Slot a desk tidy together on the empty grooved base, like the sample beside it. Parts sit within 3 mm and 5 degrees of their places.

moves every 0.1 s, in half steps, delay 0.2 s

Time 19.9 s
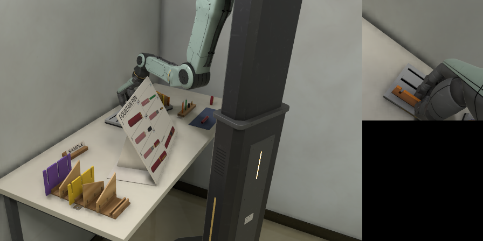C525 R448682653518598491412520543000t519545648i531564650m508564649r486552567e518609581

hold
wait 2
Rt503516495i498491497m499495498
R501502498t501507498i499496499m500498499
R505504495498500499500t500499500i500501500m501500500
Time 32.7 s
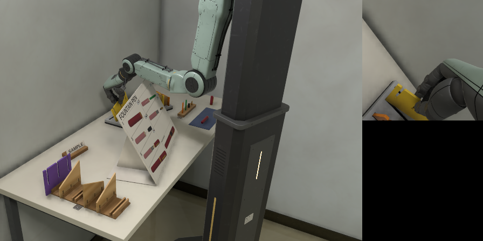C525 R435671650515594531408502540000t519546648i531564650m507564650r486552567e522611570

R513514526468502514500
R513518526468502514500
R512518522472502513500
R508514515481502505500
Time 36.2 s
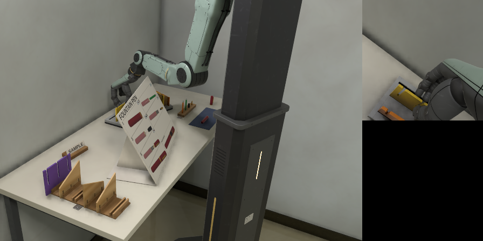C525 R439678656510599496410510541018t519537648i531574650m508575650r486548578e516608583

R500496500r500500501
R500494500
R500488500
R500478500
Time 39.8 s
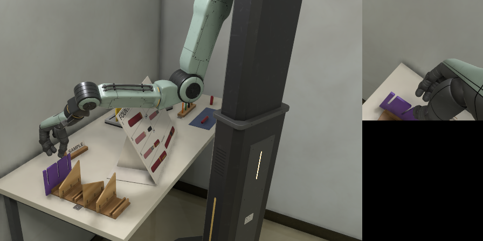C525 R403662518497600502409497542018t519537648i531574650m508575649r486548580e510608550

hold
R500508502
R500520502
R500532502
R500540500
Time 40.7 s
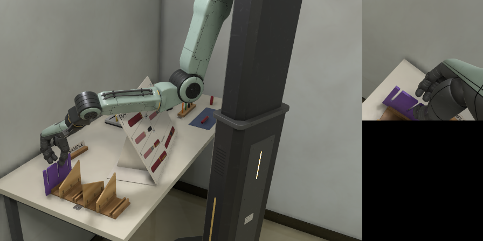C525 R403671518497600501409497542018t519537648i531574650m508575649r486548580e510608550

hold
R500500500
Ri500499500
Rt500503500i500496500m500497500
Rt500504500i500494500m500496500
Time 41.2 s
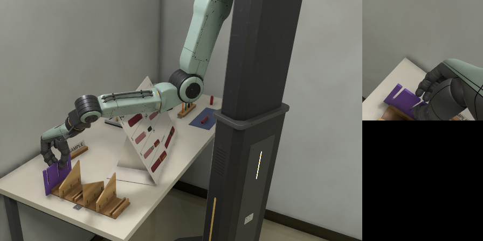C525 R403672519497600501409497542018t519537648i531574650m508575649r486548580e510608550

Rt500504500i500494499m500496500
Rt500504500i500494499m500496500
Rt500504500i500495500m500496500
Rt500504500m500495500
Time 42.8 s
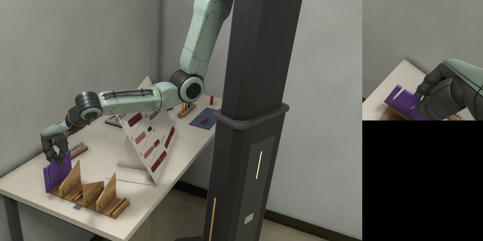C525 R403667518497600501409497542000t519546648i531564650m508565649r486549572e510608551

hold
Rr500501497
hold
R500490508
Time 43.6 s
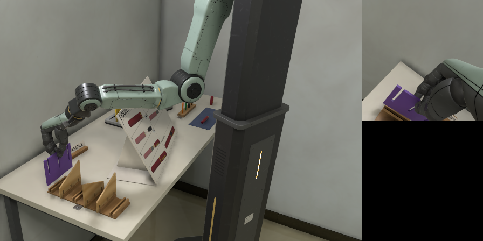C525 R404661523498600502409497542000t519546648i531564650m508565649r486552567e511609552

R508484599507500494500
R509488603507500494500
R511490602507500494500
R511492602509500494500
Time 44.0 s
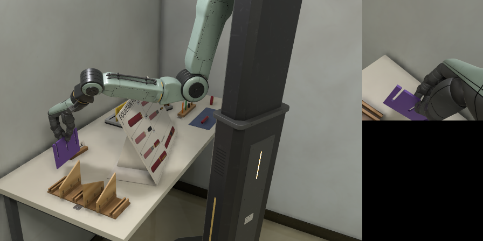C525 R406658545502600506409499542000t519546648i531564650m508565649r486552567e516610558

R511492602509500494500
R511492602509502496500
R513492602509502496500
R513492602509500496500
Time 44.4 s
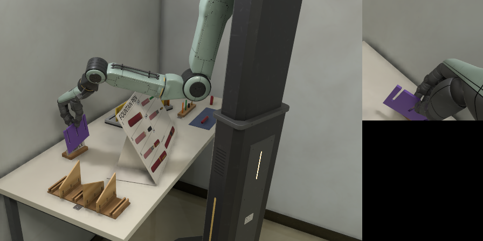C525 R408656568507599512409501542000t519546648i531564650m508565649r486552567e519611561

R515494601509500496500
R515494601509502496500
R517496601510502498500
R518496603510502498500
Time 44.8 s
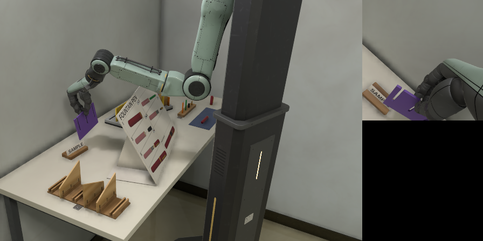C525 R412655591510598517409502542000t519546648i531564650m508565649r486552567e520611563

R519496602510502498500
R521496600512500499500
R523498599512500499500
R525500599510500500500
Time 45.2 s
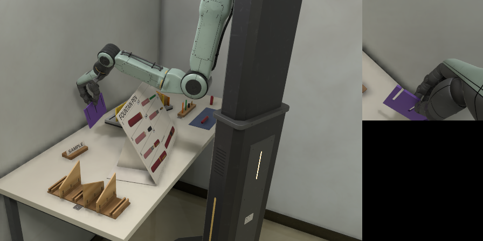C525 R416654614512596524410500543000t519546648i531564650m508565649r486552567e520611566

R525500599512502499500
R527502598512502499500
R529506598511500501500
R527518584511500501500
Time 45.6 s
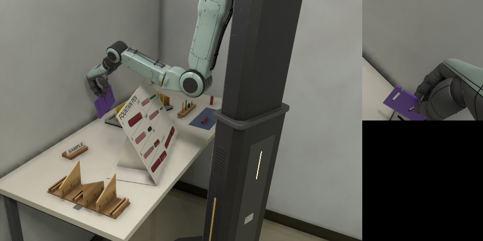C525 R422654637513594531410498544000t519546648i531564650m508565649r486552567e519610569

R522530563508500500500
R511534536506500500500
R503530512
R500520500
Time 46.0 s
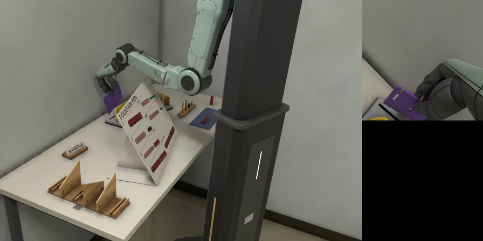C525 R426659652512593536410495543000t519546648i531564650m508565649r486552567e518610572

hold
R500500498
hold
hold
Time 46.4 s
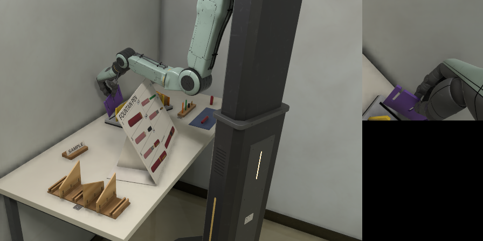C525 R426662652512592537410495543000t519546648i531564650m508565649r486552567e519610571

R500504500i497490496m500493497
R500512498
R500516498500500498500
R500516500498500499500
R504512509491500504500
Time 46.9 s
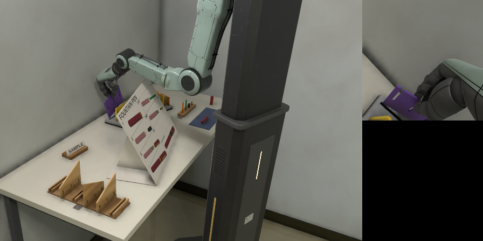C525 R426664651512592537410495543000t519546648i530564650m508565649r486552567e518610571

R511510520478500512500
R513510528470500514500
R514512532468500514500
R514514532468500514500
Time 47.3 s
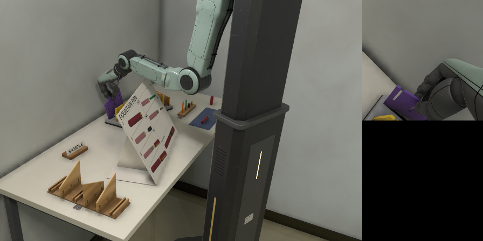C525 R428667654508596526410495544000t519546648i530564650m508565649r486552567e517610575

R514516530468500514500
R510514522478500510500
R507512513491500504500
R503512503
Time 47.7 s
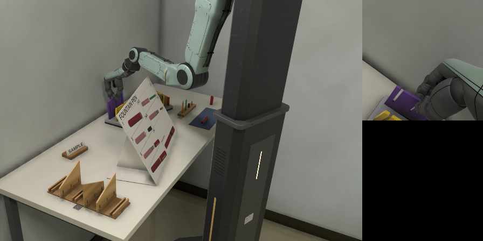C525 R430670660497600503411496545000t519546648i530564650m508565649r486552567e515608583

R500514500
R500512500
R500508500
hold
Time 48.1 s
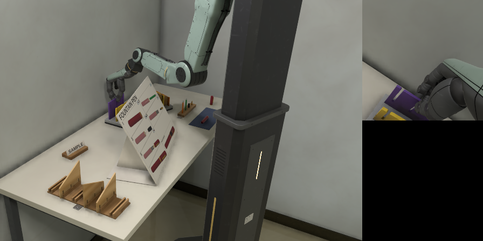C525 R431672661496600501411496545000t519546648i530564650m508565649r486552567e515608583

hold
R500500500
hold
hold
hold
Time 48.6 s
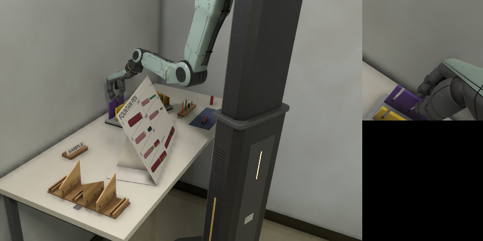C525 R431672661496600501411496545000t519546648i530564650m508565649r486552567e515608584

hold
R500500500
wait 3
Rt502512496i499493497m499495497
R500502498t500503499i500498499m500498499
R500506498t500499500i500501500m500501500
hold
Ri499501500m500501500
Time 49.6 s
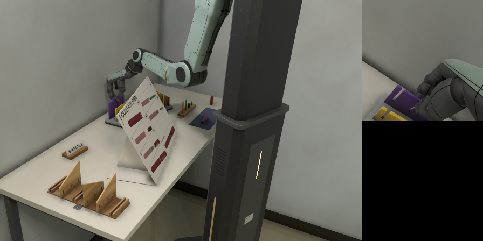C525 R431672661496600501411496545001t519544648i531565650m508565649r486552567e515608583

R498500499t500499500i500501500m500501500
Rt500497500i500503500m500504500
R500500500t501492500i500509500m500508500r500498504
Rt501494500i500508500r500497507
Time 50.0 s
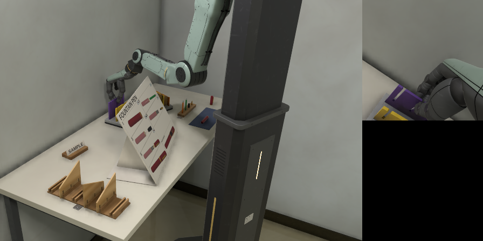C525 R431673660497600501411496545005t518543648i530567650m508568650r486552567e515608583

Rt501497500r500497508
Rr500499507
Rr500499505
Rr500500503
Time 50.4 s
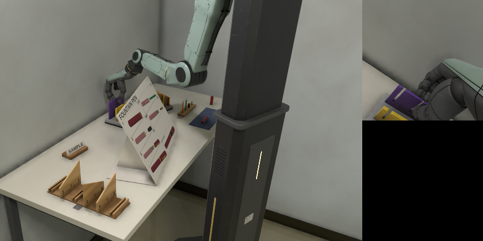C525 R431673661497600501411496545018t519537648i530574650m508575650r487549576e515608583

R500498500r500500502
hold
R500496500
R500492500
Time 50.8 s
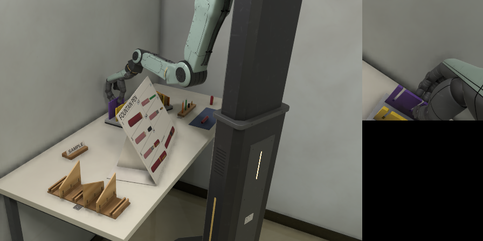C525 R431672661497600501411496545018t520537648i530574650m508575650r486549579e515608583

R500482500
R499472496
R498460482499500496500
R492454461500500494500
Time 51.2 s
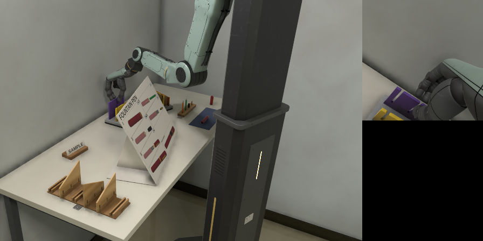C525 R430669660496600501411496545018t520537648i530574650m508575650r486549579e515608583

R487466431501502487500
R485482407500502484500
R482492397500500482500
R484498397500498482500
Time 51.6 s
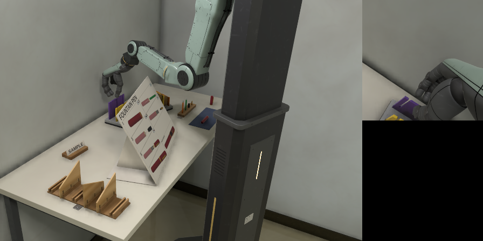C525 R429661646505600502411503546018t520537648i530574650m508575650r486549579e517609576

R487502398500498484500
R489502400500500485500
R491502397500500485500
R493502397501500487500
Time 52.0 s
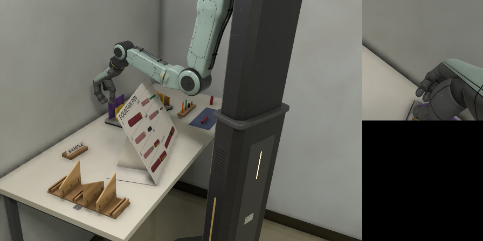C525 R426661623518598503412514546018t520537648i530574650m508575650r486549579e519610569

R495502396501498489500
R498502395501498489500
R501502397502498491500
R503502398502498493500
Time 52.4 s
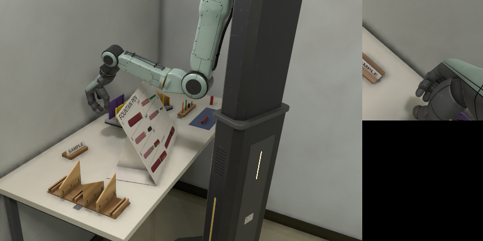C525 R426661600526596506413521545018t520537648i530574650m508575650r486549579e521611565

R507502397503498495500
R509502397505498495500
R511500396505498497500
R514500398504498499500
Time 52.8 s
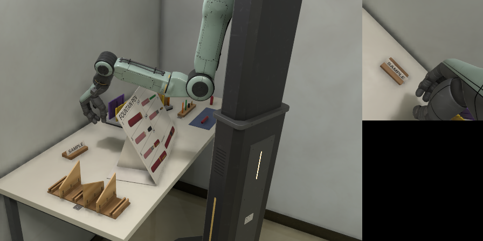C525 R427662577530595510414523545018t520537648i530574650m508575650r486549579e523611562

R520500398504498501500
R524500397505498503500
R526500399505496503500
R529500400505496505500
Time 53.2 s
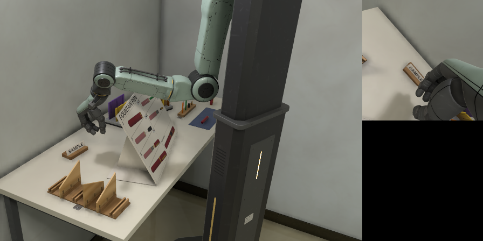C525 R431661555529594516413519545018t520537648i530574650m508575650r486549579e525611560

R531498402506498507500
R535500402506498507500
R537500402506496509500
R539502402504496509500
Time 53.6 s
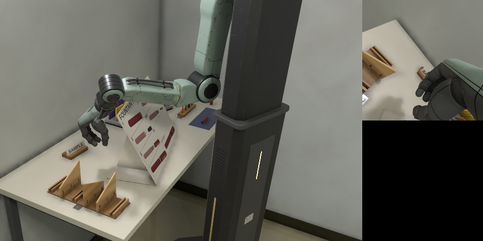C525 R438661533523595522411511544018t520537648i530574650m508575650r486549579e525611558

R542504403504496509500
R541506407505496511500
R534514421504498509500
R526520440503498505500
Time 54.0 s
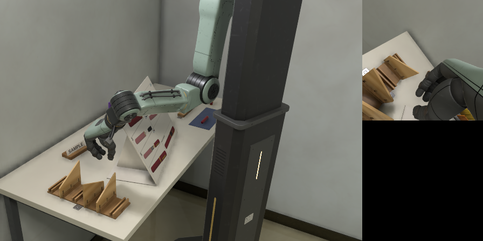C525 R447662512513595528409501541018t520537648i530574650m508575650r486549579e524611554

R516522463500498502500
R508520482500500502500
hold
R500502500498500499500
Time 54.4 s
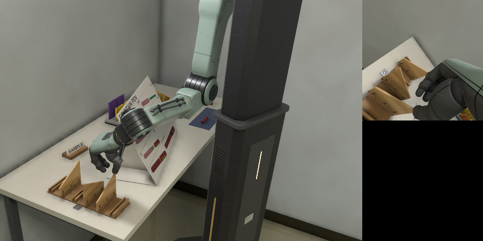C525 R451666503509595530409496541018t520537648i530574650m508575650r486549579e523610549

hold
hold
R500512500
R500526500
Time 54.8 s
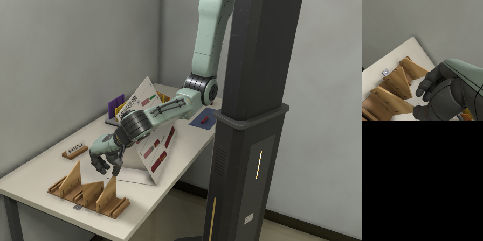C525 R451666503510595529409497541018t520537648i530574650m508575650r486549579e523610549

R500538500
R500542500
R500534500
R500522500
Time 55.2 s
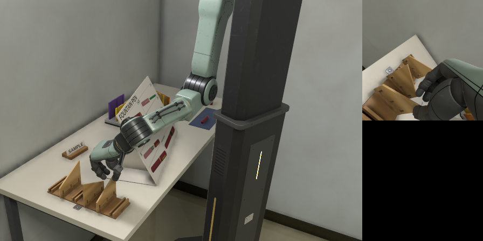C525 R451674503510595530409497541018t520537648i530574650m508575650r486549579e522610549

R500510500
hold
R500500500
hold
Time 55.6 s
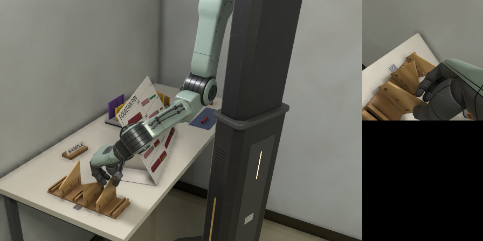C525 R451677503510595529409497541018t520537648i530574650m508575650r486549579e522610548

Rt500501500i501499500m500499500
Rt500504500i501495500m500495500
Rt500504500i500495500
Rt500504500i500495500m500495500
Rt500504500i500495500m500495500
Rt500504500i500495500m500495500
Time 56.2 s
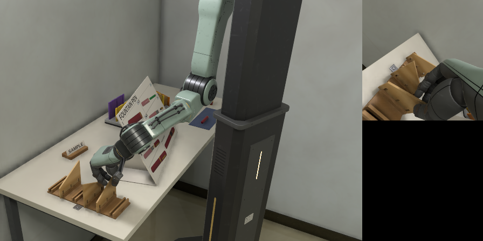C525 R451677503510595529409497541009t520541648i531569650m508570650r486549579e522610548

Rt500504500i500494500m500495500
Rt499500500i500497500m500498500
Rt501512496i498494497m499495497r500500499
Rt503526490i497489495m499490494r500500496
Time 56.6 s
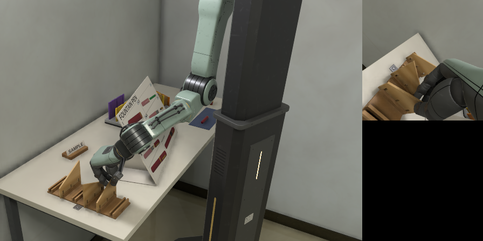C525 R451677503510595529409497541002t520543649i531565651m508565650r486549579e522610548

Rt504534484i496485492m499486491
R500492500m499486492r500500496
R500480500t504532485i496483493m498485492r500500497
R500470500r500500497
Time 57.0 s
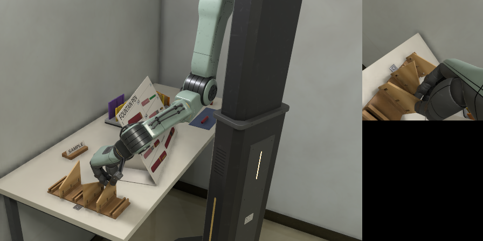C525 R451676503510595529409497541000t520547648i530564649m510564649r486549575e522610548

R500468500r500501497
R500480500
Rm495484492r500501497
hold
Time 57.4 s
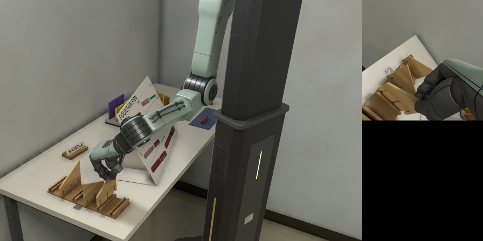C525 R451671503510595529409497541000t520546648i530564650m511564649r486550571e522610549

Rr500501497
R500496502
R496480509500498498500
R488464519497494495500
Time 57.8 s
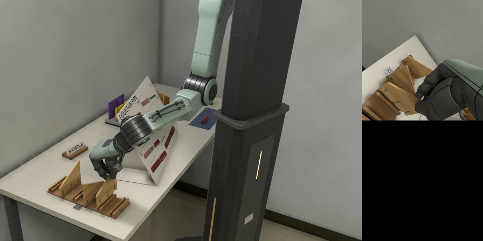C525 R451670503510595529409497541000t519546648i530564650m507564649r486551568e522610549

R477454539491488488500
R467450556487482483500
R461454567487478481500
R460458570487478481500
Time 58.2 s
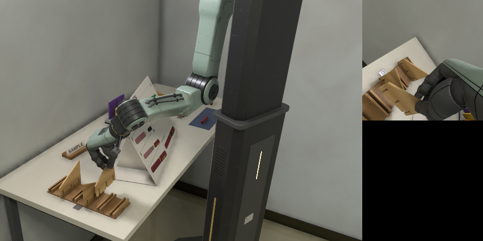C525 R447661510516596525406508532000t519546648i530564650m507564649r486551568e524611555

R460462570487478483500
R460464570488476484500
R461466576488476484500
R464468579488476486500
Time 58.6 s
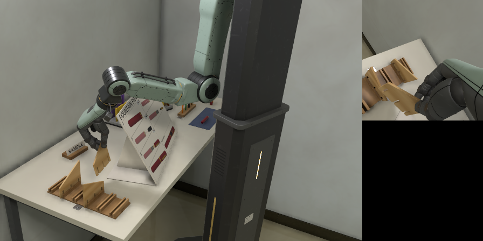C525 R438652526526595518404524514000t519546648i530564650m507564649r486551568e524611558

R467470582489474488500
R475468589489474490500
R480468594490474492500
R484472599491472496500
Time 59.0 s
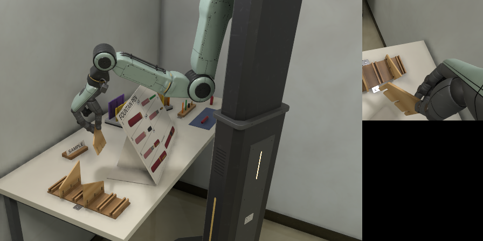C525 R431645544532594514406533492000t519546648i530564650m507564649r486551568e520611560

R486478602494470500500
R489482604495470503500
R491486603493470506500
R495490604494470508500
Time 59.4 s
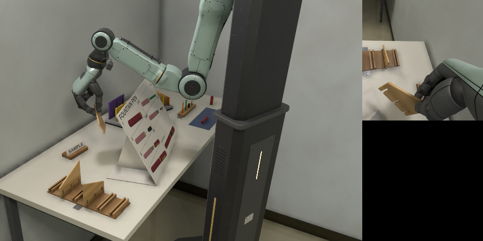C525 R428640567529594515411532469000t519546648i530564650m507564649r486551568e515610564

R498492606496470509500
R502494607497470513500
R504496606496468516500
R506500606496468516500
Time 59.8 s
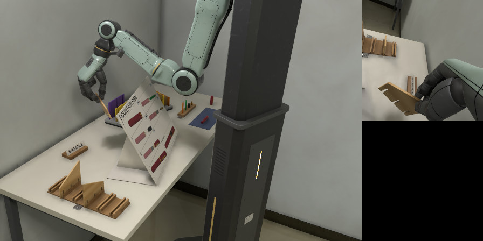C525 R427638590518597516418524448000t519546648i530564650m507564649r486551568e511609571

R508502605498468517500
R509502603499468519500
R509504601497470519500
R510506598497470519500
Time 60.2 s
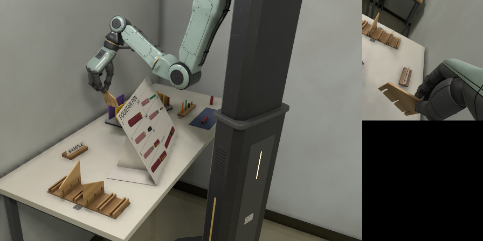C525 R427638614500599515431511428000t519546648i530564650m507564649r486551568e508607581

R512508598499470521500
R512514598499472521500
R511520592499472519500
R508530574500478516500
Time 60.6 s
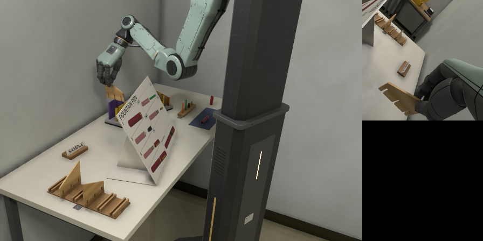C525 R429641636481598510448499414000t519546648i530564650m507564649r486551568e505602594

R507536552501484512500
R504534526501492506500
R501524506500498500500t503531486i497483492m500485492r500501499
R500512498
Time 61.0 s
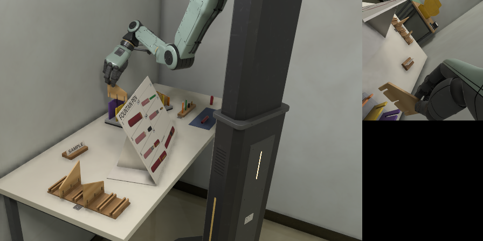C525 R430648648471596505460493408000t519546648i530564650m507564649r486551568e503598604

hold
R500500500
hold
hold
